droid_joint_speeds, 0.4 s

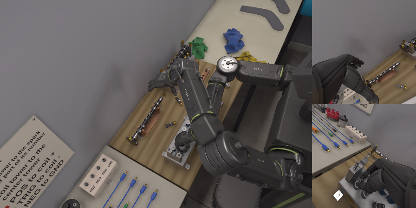R joints 91 -3 -98 96 54 -71 101, 440 198 103, -10 24 -97, 98 19 -5, 2, tips 12 28 104, 13 47 105, 5 38 53, -8 36 47, -18 35 43. L joints 140 24 -119 88 104 -68 57, 565 87 374, 0 0 -100, -100 0 0, 81, tips 13 10 103, 18 -89 104, 3 -90 105, -11 -90 102, -24 -88 86. Torso joints 697. Base. Camera 275 560 1108, 33 -45 -83, -88 -46 -10

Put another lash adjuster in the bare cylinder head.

[-0.14, 0.00, 0.03, -0.02, -0.12, -0.04, -0.03, 1.00, 0.000, 0.000, 0.000, 0.000, 0.000, 0.000, 0.000, 0.000, 0.000, 0.000, 0.000, 0.000, 0.000, 0.000, 0.000, 0.00, 0.00, 0.00, -0.01, 0.00, 0.00, 0.00, 0.00, 0.000, 0.000, 0.000, 0.000, 0.000, 0.000, 0.000, 0.000, 0.000, 0.000, 0.000, 0.000, 0.000, 0.000, 0.000, -0.002, 0.000, 0.000, 0.000]
